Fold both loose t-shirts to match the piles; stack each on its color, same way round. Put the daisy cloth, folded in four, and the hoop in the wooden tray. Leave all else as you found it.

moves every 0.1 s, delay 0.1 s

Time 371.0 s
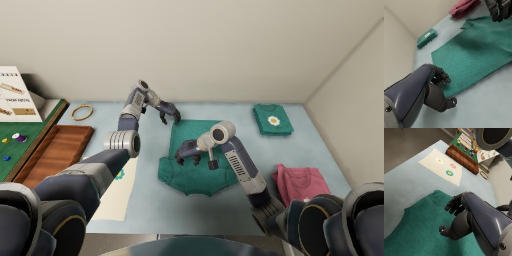C555 R502650307499599489400500509040t515519624i522574625m504575625r487575621l473577609e567634257 L475660369505599489400505503040t515481625i521426625m504426625r487425622l473424610e449605304 E500555

L500499499
hold
hold
R495500499 L502500499
R489500498500499500500 L503500499
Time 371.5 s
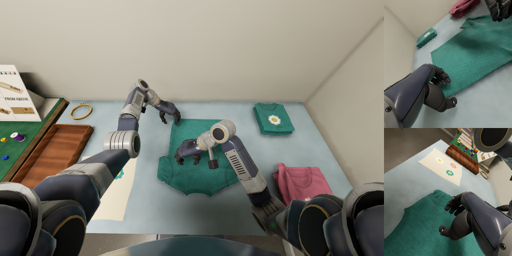C555 R501649307499599489400500508040t515519624i522574625m504575625r487575621l473577609e567634258 L475660369505599489400505503040t515481625i521426625m504426625r487425622l473424610e449605304 E500555

R483500498 L504501499
R478501498500498499500 L505502499
R473502498500497499500 L505503498500500499500
R471502498501497499500 L504504498
R471503497501497499500 L503505499
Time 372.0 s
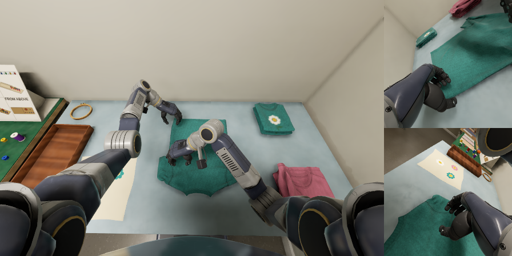C555 R491650306501599489400502505040t515519624i522574625m504575625r487575621l473577609e567632266 L477661369505599489400505503040t515481625i521426625m504426625r487425622l473424610e450605304 E500555

R471504497500498500500 L502506499
R472505497500498500500 L502506498
R473506498500498499500 L501506498
R473511498500499499500 L501506498
R474516498500500498500 L500506499
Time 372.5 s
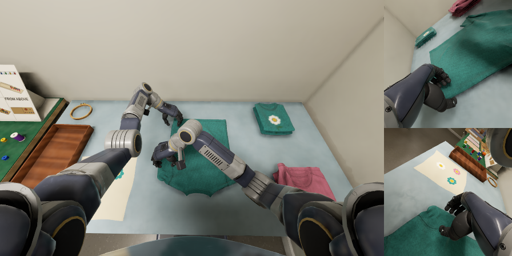C555 R476653305504599489400504500040t515519624i522574625m504575625r487575621l473577609e561628277 L478665369505599489400506503040t515481625i521426625m504426625r487425622l473424610e451604304 E500555

R481520498 L500506499
R489522499501500499500 L500506499
R495523499 L501505498
R499522499 L501504498
R501518498 L501503498
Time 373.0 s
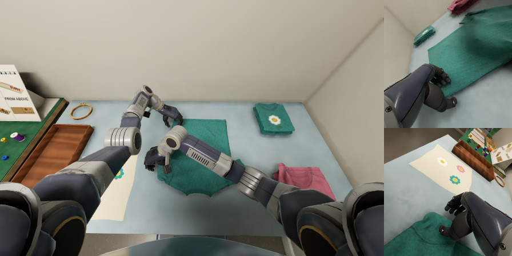C555 R467664305507599490400507500040t515519624i522574625m504575625r487575621l473577609e557627279 L478668369505599489400506503040t515481625i521426625m504426625r487425622l473424610e451603305 E500555

R501513499 L501503498
R501507500
hold
hold
Rt500505500i499495500m500497501r500495500l500494500 L501503498t499494500i500504500m500505500r500506500l500502499
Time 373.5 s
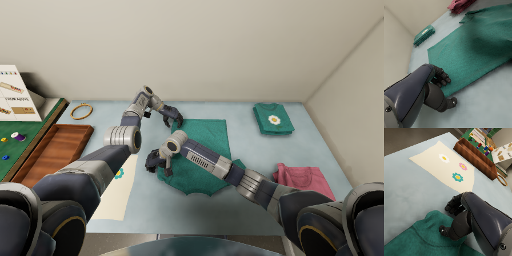C555 R466669305506599490400506500040t515519624i522574625m504574624r487575621l473577609e557628278 L479669370505599490400505503040t516481625i521426625m504426625r487425622l473424610e451602307 E500555

R504503500 L503503498
R505504500t500505500i500495500r500495500l500494500 L504503497i500504500m500505500r500506500l500504500
R505504499t500505500i500495500m500497501r500495500l500495500 L504503497t499493499i500504500m500505500r500506500l500505500
R505504499i500495500m500497501r500496500l500495500 L504503497i500504500m500505500r500506500l500505500
R505504499t499504500i500495500m500496501r500495500l500495500 L504503497t500494499i500504500m500505500r500506500l500505500
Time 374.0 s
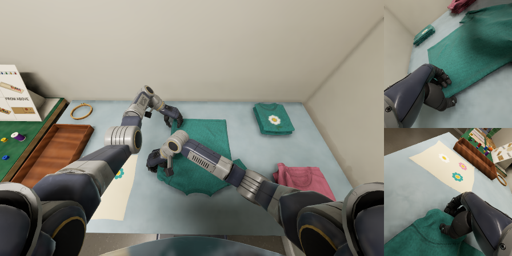C555 R467669306506599490400506500029t516524624i521567625m504570625r487567621l472569609e557628278 L480669370505599490400505503030t515477625i521432625m504433625r487434622l473429609e451602307 E500555

R506504499t499505500i500495500m500496501r500495500l500495500 L503503497t500495500i500504500m500505500r500506500l500505500
Rt499505500i500495500m500496501r500495500l500496500 L503502497i500504500m500504500r500506500l500505500
R505504499t499504500i500494500m500496501r500495500l500496500 L503502497t500496500i500504500m500504500r500506499l500505500
R505504499t499505500i500494500m500496500r500495500l500496500 L503502497t500495500i500504500m500504500r500506499l500505500
R505504499t499505500i500494500m499495500r500495500l500496500 L504502497t500494500i500504500m500504500r500506500l500505500
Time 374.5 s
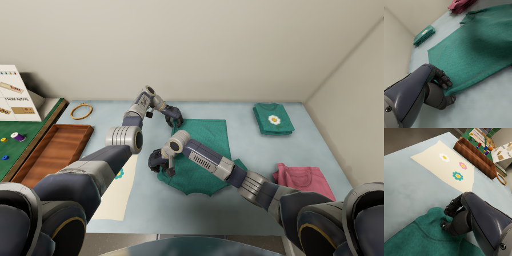C555 R469669306506599490400506500016t516531624i521559626m505564625r487560621l472561609e558628277 L481669370505599490400506503018t515472625i521438625m504440625r487443622l473437609e452602307 E500555

R505504499t499505500i500494500m499496500r500495500l500496500 L504502497t500494500i500504500m500504500r500505500l500505500
R505504498t499505500i500494499m500496500r500495500l500496500 L503502497t500494500i500504500m500504501r500505500l500505500
R504504498t499505500i500493499m500496501r500495500l500495500 L503502497t500494500i500504500m500504501r500505500l500505500
R503504499t499505500i500493498m500496500r500495500l500495500 Lt500494499i500504500m500504500l500505500
R502504499t499499500m500495500r500495500l501495500 Lt500494499i500505500m500504500l500505500
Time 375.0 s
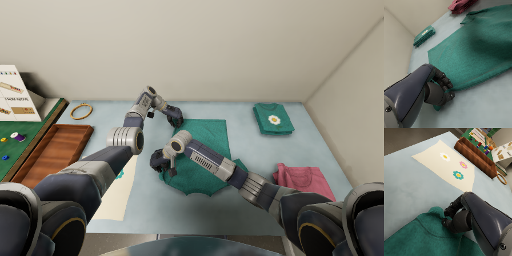C555 R470669305507599490400507500003t516537625i521553626m504557626r487552622l472554609e559629276 L483669370506599490400506503003t515464625i521445625m504448625r487452622l472445609e452603306 E500555

Ri499497499m500494500r500496500l501495500 Lt500494500i500505500m500504501l500505500
Rm500494500 Lt500494500i500506500m500499501
Rm500494500 Lt500498499i500506498
Rt500502499i500496499m500499499 Lt501483494i499509497m500504498
Rt501514496i499490497m501497498 L500503498t503471488i499514494m500508497
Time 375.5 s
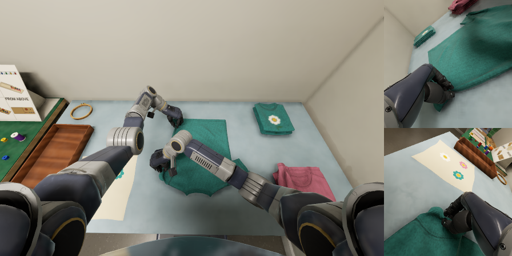C555 R470669305507599490400507500000t515536625i521553626m504550626r487547622l473549609e559629276 L483669370506599490400506503000t515465626i521450625m504449625r487453622l472451609e453603306 E500555

Rt502526490i499484493m501494496 Lt504461482i498517492m501511496
Rt504533484i498480490m501491495
Ri496481491 Lm501510495
Li496519491
Rt504530485
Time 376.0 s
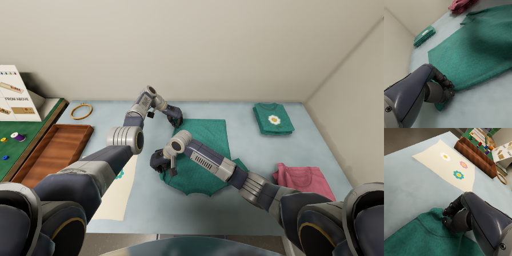C555 R471669305507599490400507500000t515540624i522552626m504551625r487547622l473549609e559629275 L483669370506599490400506503000t516462625i523449626m507451625r487453622l472451609e453602306 E500555

Ri497480491
Li497520491
hold
Rt504531485i496480491
Li496520491
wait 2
Rm500490495
Lt503463482
R501502499 L500502497500500501500
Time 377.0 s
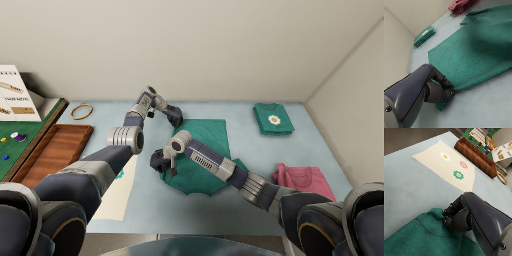C555 R471669305507599490400507500000t515539624i523552626m503550625r487547622l473549609e559629275 L483669370506599490400506503000t517462625i522449626m508451625r487453622l472451609e453602306 E500555

R502499499500500501500i496479490 L500500497500500502500
R502495499500500503500 L500497497500500502500
R503490499500500504500 L501494498501500503500
R504485499500500504500 L502491498501500504500
R506483498500500505500 L504489497501500505500
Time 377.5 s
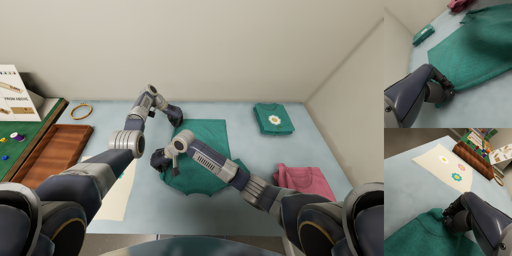C555 R471666305503599490400503500000t515539624i522552626m502550625r487547622l473549609e560630273 L483667369502600491400502503000t517462626i522449626m508451626r487453622l472451609e453605304 E500555

R508482498500500506500 L505488498501500505500
R511480499500500506500 L507488498502500506500
R515480498500500506500 L510489498502500507500
R518481498500500507500 L512490498501500507500
R520484498500500507500 L512491498501500506500
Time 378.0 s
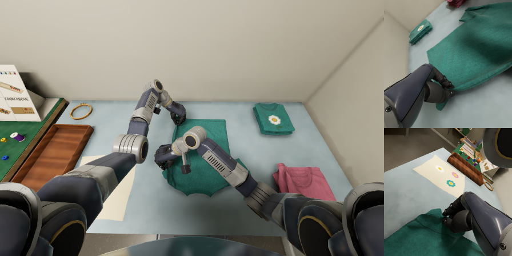C555 R477656304491599490400491500000t515539624i522552626m502550625r487547622l473549609e563632267 L486661369491599493400491503000t517462626i522449626m508451626r487453622l472451609e456608302 E500555

R522486499500500506500 L513492498502500506500
R523488499500500506500 L514493498502500507500
R524492499500500506500 L515495498502501507500
R525496498500499506500 L515497499502501507500
R526499498500499506500 L515498499502500506500
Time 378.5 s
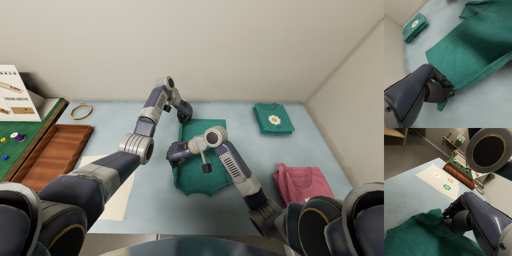C555 R489650304479597490402479500000t515540624i522552626m502550625r487547622l473549609e565635255 L493658369478598496402478504000t517462625i522449626m508451626r487453622l472451609e460608302 E500555

R526500498499500506500 L515500498502500506500
R526502499499500506500 L514501498502500507500
R525504499500500506500 L513502498502500507500
R525508499500500506500 L513504498502501506500
R523512498500500506500 L512506499502501506500
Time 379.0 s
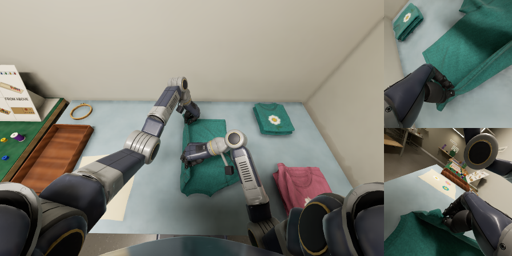C555 R502650304467594490406467500000t515540624i522552626m502550625r487547622l473549609e561636244 L500659369466594499406466503000t517462625i522449626m508451626r487453622l472451609e465606302 E500555

R521515498500500506500 L510507498501501507500
R518516498500500506500 L508507498501500507500
R514517499500500506500 L506506498502500506500
R510517499500499506500 L503506499502501505500
R506515499500499505500 L502506498501501504500
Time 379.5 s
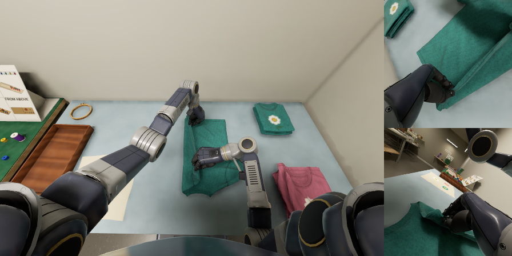C555 R512659304455589490411455500000t515540624i522552626m502550625r487547622l473549609e557635238 L505662369455589502411455503000t517462625i522449626m508451626r487453622l472451609e471603303 E500555

R504513499500500503500 L501505499501500503500
R502510498500500502500 L501503499501500502500
R500507498500500502500 L501502498501500502500
R500503499
R500501499 L499500499
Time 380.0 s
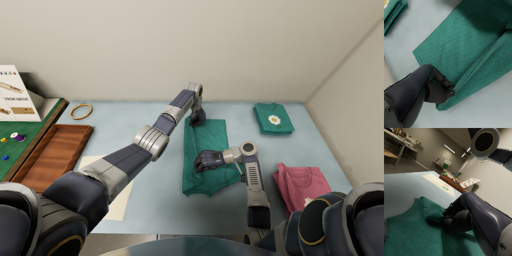C555 R513664304450586490414450500000t515540624i522552626m502550625r487547622l473549609e556635237 L505665368450587503413450503000t517462625i522449626m508451626r487453622l472451609e473601303 E500555

hold
L499499499
hold
hold
R499499499
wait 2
L498499499
hold
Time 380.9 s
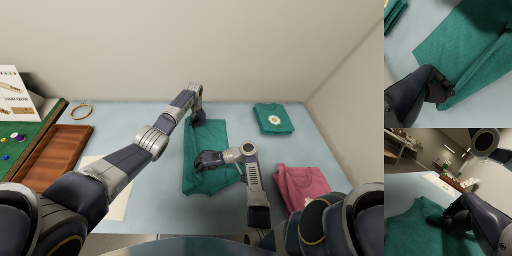C555 R513664304450586490413450500000t515540624i522552626m502550625r487547622l473549609e556635237 L505665369450587503413450502000t517462625i522449626m508451626r487453622l472451609e473601303 E500555

hold
L500499498
hold
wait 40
R497498498
R494497498500500499500 L500500499
